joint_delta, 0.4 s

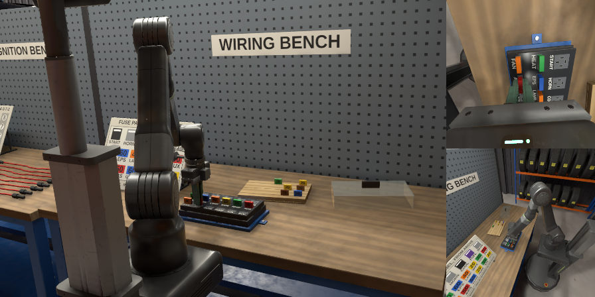R joints -26 37 108 0 35 116, 433 109 71, 0 0 -100, 100 0 0, 8. Torso joints 542. Base. Camera -799 -688 659, 84 47 -27, 47 -88 -6

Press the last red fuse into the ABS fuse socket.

R499514504498481503492 B500500500
